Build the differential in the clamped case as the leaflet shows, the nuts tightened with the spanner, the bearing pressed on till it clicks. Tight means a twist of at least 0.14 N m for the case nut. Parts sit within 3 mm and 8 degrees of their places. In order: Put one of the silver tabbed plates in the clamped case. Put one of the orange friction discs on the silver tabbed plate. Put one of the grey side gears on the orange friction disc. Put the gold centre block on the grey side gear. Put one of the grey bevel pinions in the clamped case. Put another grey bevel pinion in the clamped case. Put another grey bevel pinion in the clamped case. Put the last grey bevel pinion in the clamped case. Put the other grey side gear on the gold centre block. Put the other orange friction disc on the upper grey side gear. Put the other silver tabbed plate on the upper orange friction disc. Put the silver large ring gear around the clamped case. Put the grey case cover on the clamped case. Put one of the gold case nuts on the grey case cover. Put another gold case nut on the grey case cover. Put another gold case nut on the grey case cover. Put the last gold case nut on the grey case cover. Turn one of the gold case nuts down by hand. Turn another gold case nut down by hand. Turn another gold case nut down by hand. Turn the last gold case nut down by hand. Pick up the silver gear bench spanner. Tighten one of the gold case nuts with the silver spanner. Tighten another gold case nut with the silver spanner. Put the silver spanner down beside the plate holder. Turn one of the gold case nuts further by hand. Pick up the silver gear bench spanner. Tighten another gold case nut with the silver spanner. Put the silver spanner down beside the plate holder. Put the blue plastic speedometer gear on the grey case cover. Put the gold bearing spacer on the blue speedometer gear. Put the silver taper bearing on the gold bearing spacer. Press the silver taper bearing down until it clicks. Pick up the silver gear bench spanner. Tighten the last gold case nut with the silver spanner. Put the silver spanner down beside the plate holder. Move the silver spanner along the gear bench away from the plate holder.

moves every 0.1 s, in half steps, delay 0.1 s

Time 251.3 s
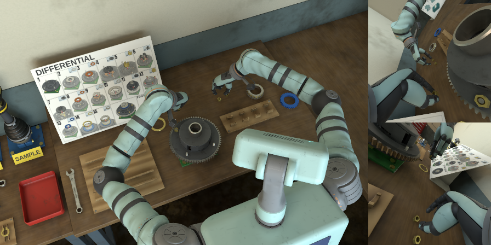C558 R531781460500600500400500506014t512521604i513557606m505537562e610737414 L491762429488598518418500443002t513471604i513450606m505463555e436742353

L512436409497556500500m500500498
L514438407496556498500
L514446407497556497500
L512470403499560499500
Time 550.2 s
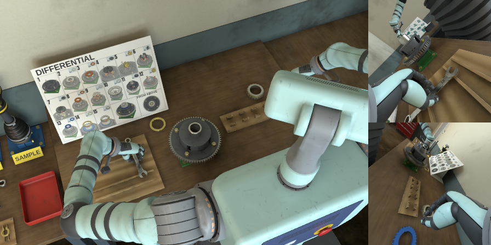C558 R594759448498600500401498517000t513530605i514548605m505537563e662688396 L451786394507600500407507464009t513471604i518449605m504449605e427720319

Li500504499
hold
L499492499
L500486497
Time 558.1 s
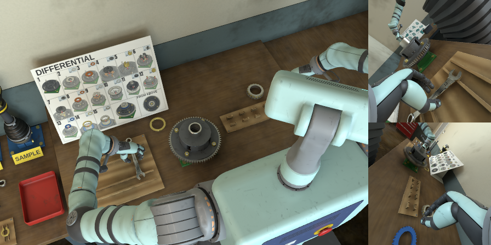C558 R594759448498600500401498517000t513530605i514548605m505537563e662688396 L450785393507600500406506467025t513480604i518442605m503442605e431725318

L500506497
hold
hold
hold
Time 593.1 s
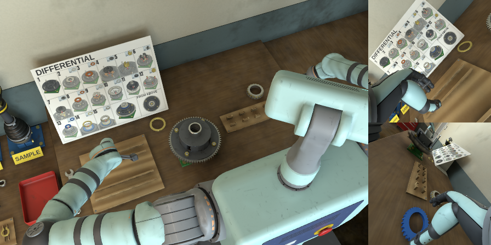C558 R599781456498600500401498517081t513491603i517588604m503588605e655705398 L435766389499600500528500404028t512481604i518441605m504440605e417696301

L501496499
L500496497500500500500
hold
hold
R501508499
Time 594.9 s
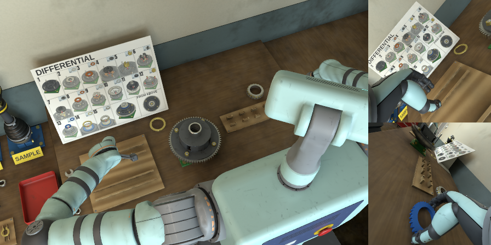C558 R600789456498600500401498517069t513498604i517580605m503579605e652710398 L435766389500600500527500404028t512481604i518441605m504440605e417696301

Rt500511501i500494501m500499500
Rt501517501i500490501m500496500
Rt501518501i500489501m500494500
Rt501518500i500488501m500494500
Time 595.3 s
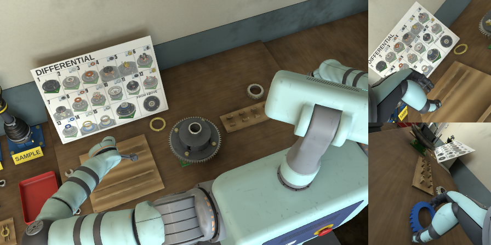C558 R600789456498600500401498517067t512500605i518579606m503579605e652710398 L435766389500600500527500404028t512481604i518441605m504440605e417696301

hold
hold
R499486499i499489500
R495472497
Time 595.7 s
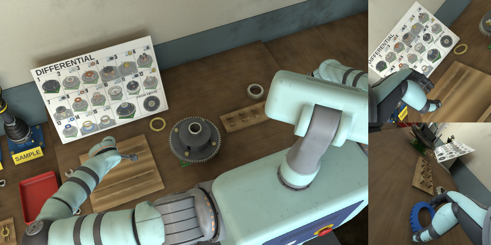C558 R600789456498600500401498517066t513500605i518578606m503579605e652709398 L435766389500600500527500404028t512481604i518441605m504440605e417696301

R480458486
R460448477
R438446467
R422448457
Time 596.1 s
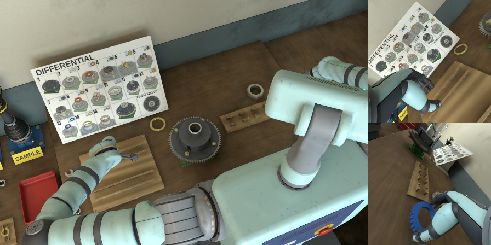C558 R594780453498600501401498517065t513501605i518578605m503579605e655702399 L436766389500600500527500404028t512481604i518441605m504440605e417696301

R415454453
R411458451
R411460451
R411460451
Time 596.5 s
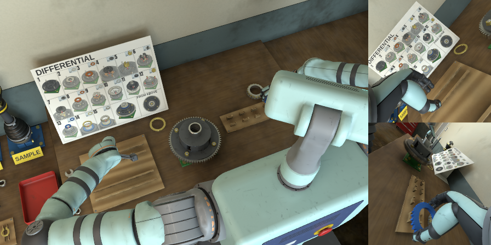C558 R574771443498600501401498517065t513501605i518578605m503579605e652697403 L435766389500600500527500404028t512481604i518441605m504440605e417696301

R411460451
R411460451
R411460451
R411460451
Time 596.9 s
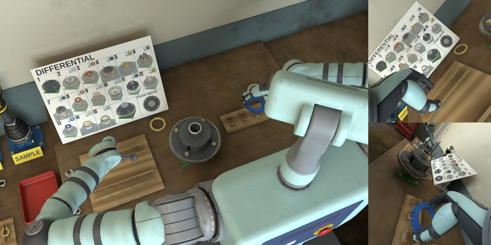C558 R555762432498600501401498516065t513501605i518578605m503579605e644699410 L435766389500600500527500404028t512481604i518441605m504440605e417696301

R411460451
R411460451
R411460451
R412460453
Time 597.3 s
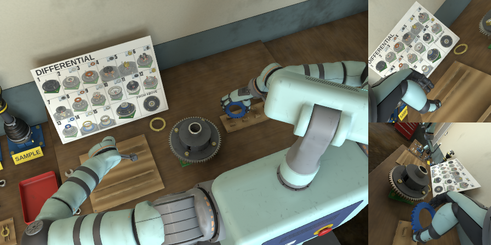C558 R535754422498600500401498517065t513501605i518578605m503579605e629703417 L435766389500600500527500404028t512481604i518441605m504440605e417696301

R412464450
R412470450
R411478451
R416490454
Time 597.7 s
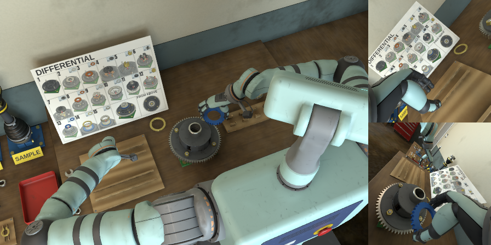C558 R515748412498600500401498517065t513501605i518578605m503579605e608704421 L435766389500600500527500404028t512481604i518441605m504440605e417696301

R440500465
R467506478
R489504491i499489501m502494500
R500500497
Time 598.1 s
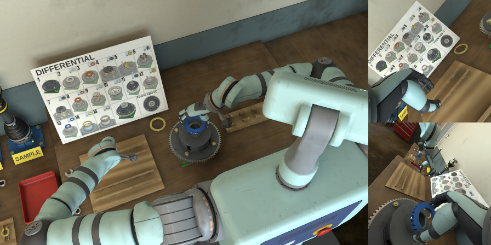C558 R503748405499600500401498517065t513501605i518578605m503579605e598707421 L435766389500600500527500404028t512481604i518441605m504440605e417696301

hold
hold
hold
hold
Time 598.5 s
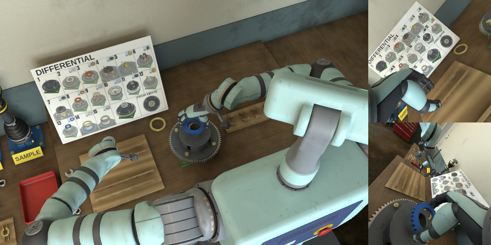C558 R503749405498600500401498517065t513501605i518578606m504579605e598707421 L435766389500600500527500404028t512481604i518441605m504440605e417696301

R504498499
R506498500
hold
R504496499
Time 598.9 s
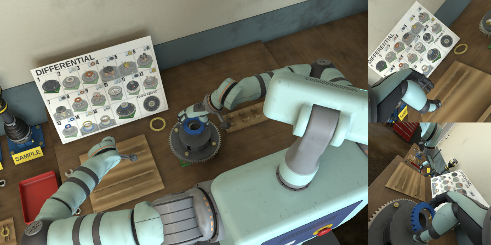C558 R503749405498600500401498517065t513501605i518578606m504579605e599707421 L435766389500600500527500404028t512481604i518441605m504440605e417696301

hold
hold
R506506497
R509512495500500497500
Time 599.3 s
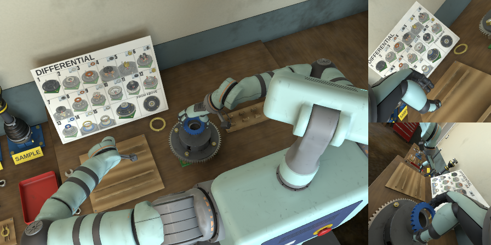C558 R503749405498600500401498517065t513501605i518578606m504579605e599707420 L435766389500600500527500404028t512481604i518441605m504440605e417696301

R506512495
R503510497
R503510497
R503512497
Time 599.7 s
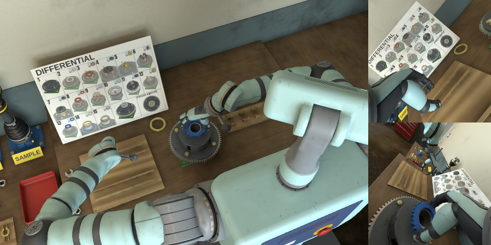C558 R504753405499600500401499517065t513501605i518578606m504579605e599709420 L435766389500600500527500404028t512481604i518441605m504440605e417696301

R503516500
R503520500i499489500m500493500
R504520499
R503516500
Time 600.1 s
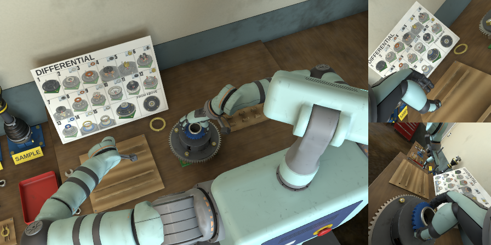C558 R504757404499600500401499517058t514505605i518574606m504577606e599712418 L435766389500600500527500404028t512481604i518441605m504440605e417696301

R503510500t499509500i499494500m500497500
Rt499506500i499497500m500498500
Rt498503500i499498500m500499500
Rt499503500i500499500
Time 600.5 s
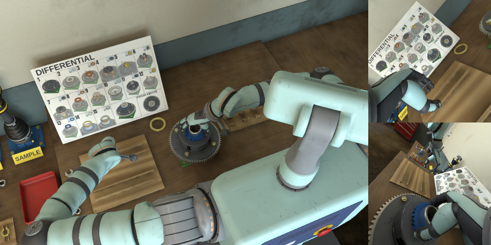C558 R504758404499600500401499517059t514504605i517575606m504577606e599713418 L435766389500600500527500404028t512481604i518441605m504440605e417696301

hold
Rt499504500
Rt499505500i500497500
hold
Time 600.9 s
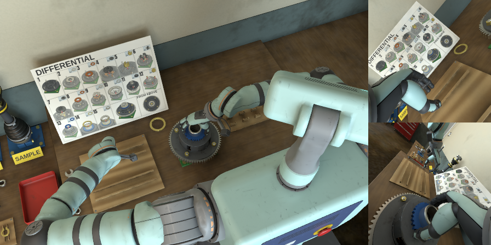C558 R504759405499600500401499517060t514504605i518576606m504577606e599713418 L435766389500600500527500404028t512481604i518441605m504440605e417696301

hold
Rt499504500
Rt499503500i500498500
hold
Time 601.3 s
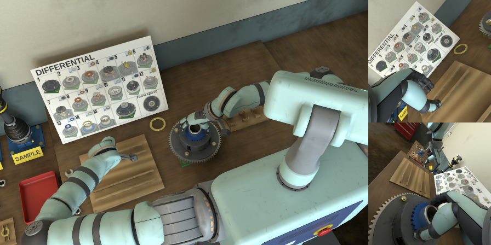C558 R504759404499600500401499517060t514504605i518576606m504577606e599713418 L435766389500600500527500404028t512481604i518441605m504440605e417696301

Rt499502500i499499500
Rt499500500m500499500
Rt500499500i500501500m500501500
Rt500497500i500502500m500502500
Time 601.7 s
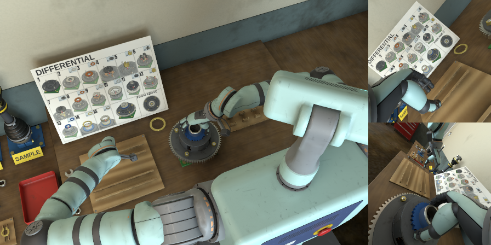C558 R504759405499600500401499517062t513502605i518576605m504578606e599713418 L435766389500600500527500404028t512481604i518441605m504440605e417696301

Rt500497500i500503500m500504500
Rt500494500i500506500m500506500
Rt500491500i500508500m500509500
Ri500507499
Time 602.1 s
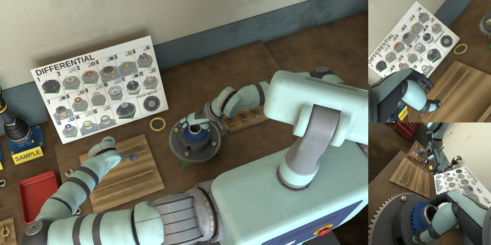C558 R504759405499600500401499517076t513496604i518584606m504584606e599713418 L435766389500600500527500404028t512481604i518441605m504440605e417696301

Rm500504499
Rm500501500
Rt499499500
hold
hold
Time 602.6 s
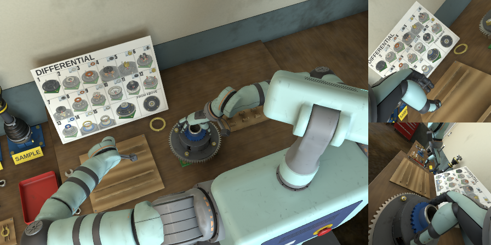C558 R504759405499600500401499517081t513491604i518584606m504588605e599713418 L435766389500600500527500404028t512481604i518441605m504440605e417696301

hold
hold
hold
Lt500504501i499495501m500504498
Lt500513502i498485502m500515487
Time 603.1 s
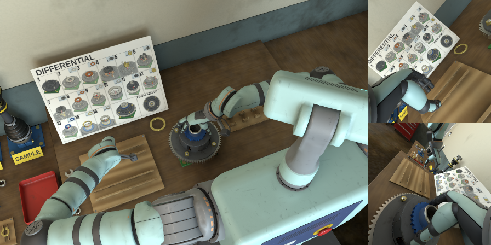C558 R504759405499600500401499517081t513491604i518584606m504588606e599713418 L435766389500600500527500404028t512481604i518440605m504441605e417696301

Lt500523501i496476500m501520474
Lt501524498i496477497m501516467
Lt501517497m501508472
Lt500509498
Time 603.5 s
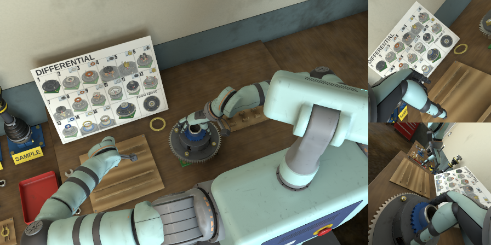C558 R504759405499600500401499517081t513491604i518584606m504588606e599713418 L435766389500600500527500404054t513505605i514415605m505462574e417696301

Lm500501493
hold
hold
R501494499 L503498500500502500500t500498501i500501500
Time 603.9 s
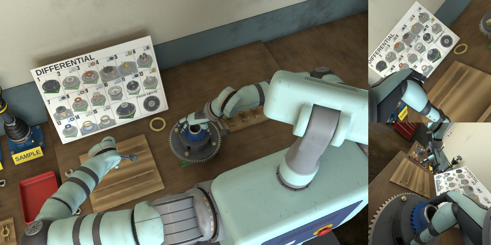C558 R504759405499600500401499517081t513491604i518584606m504588606e599713418 L435766389500600500527500404060t513511603i513412604m505464563e417696301

R501482499 L512502511500506500500t500491500i499506501
R503468500 L523506525500512500500t500487496i499511495
R508454503 L537516547503524500500t500488494i500510491
R516446512 L550522565503534500500i501508488
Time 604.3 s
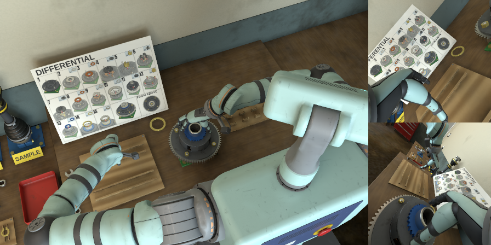C558 R504753405499600500401499517081t513491604i518584606m504588606e600709420 L440769395500600500516500401039t512496602i512426602m505464563e418700307

R539464535 L560526576503540500500t501499493i501508490
R563490562 L562526579503540500500t496505492i501510494
R573514569 L565526579504540499500i501510497e525522588
R573526569 L565526579504542499500i501509499e529516592
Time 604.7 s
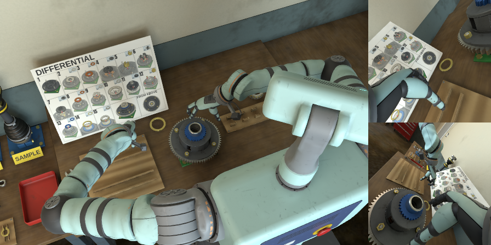C558 R515750416499600500401499517081t513491604i518584606m504588606e612704421 L453776412501600502486502401026t515489604i514437592m505464563e422707324

R570534566 L562526579504542499500t498503489i500505500e537514593
R569538565 L561528577503540500500t500493492i500505500
R569538565 L558526577503538500500t500489495i500504500
R567538566 L554526570503536500500t500491497
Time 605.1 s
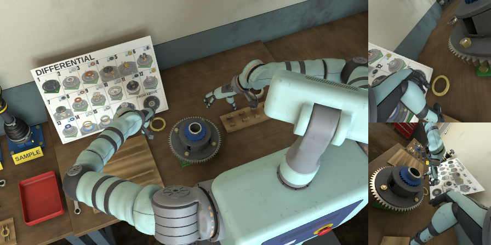C558 R531758431499600500401499517081t513491604i518584606m504588606e626703418 L466783430502600502457503410020t513487591i514444592m505464563e432710345

R567536566501500501500 L541516552506530500500t501491499
R569538565 L528508531504520499500t500498500i500502499
R567538563 L513504512t500500499i501504498m500500498
R566536565 L504498502501502501500t500499500i500501500m500499500
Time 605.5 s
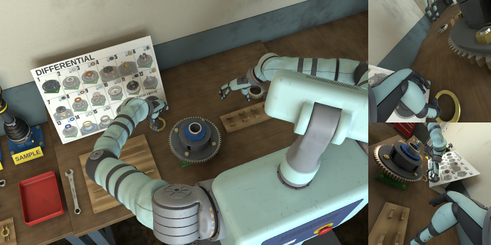C558 R545767446498600500401498517081t513491604i518584606m504588606e633704415 L473786439504600504443505418013t513481591i515446591m505464562e441714353

R567536566 Lt501496500i500499501
R566536565 Lm500500501
R564538563 Lt500499500i500501500
R559534557 Lt500498499i500504499m500500498
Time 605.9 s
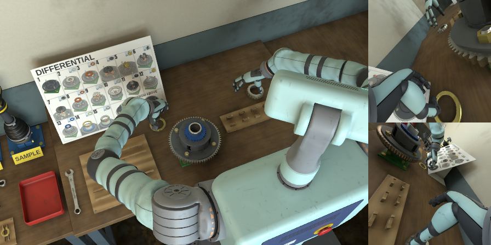C558 R560776461498600500401498517081t513491604i518584606m504588606e634708412 L473786439503600504443505418010t514478591i515445592m505464562e441714353

R546524542 Lt500498500i500499500m501500500
R528514526 Li500499500m500500501
R512506511 Li500498500m500500501
hold
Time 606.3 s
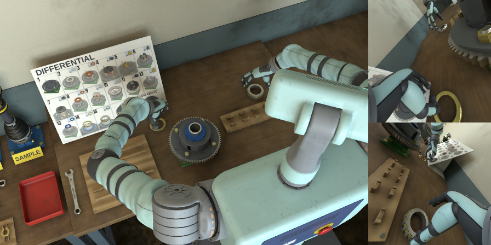C558 R567780468498600500401498516081t513491604i518584606m504588606e632711412 L473786439503600504443505418008t514476591i515446592m505464562e441714353

R500496497
R500496497500500500500
hold
R499496499
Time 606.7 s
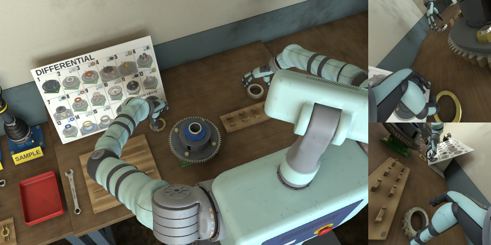C558 R567780468498600500401498516081t513491604i518584606m504588606e632711412 L473786439503600504443505418008t514476591i515445591m505464562e441714353

hold
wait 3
R499496496
R497496497
hold
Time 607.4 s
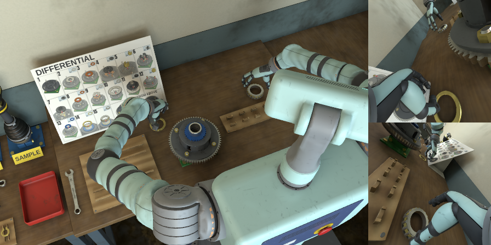C558 R567780468498600500401498516081t513491604i518584606m504588606e631711412 L473786439503600504443505418008t514476591i515445591m505464562e441714353

hold
hold
L499508499
L500520500
R500496497 L501524501
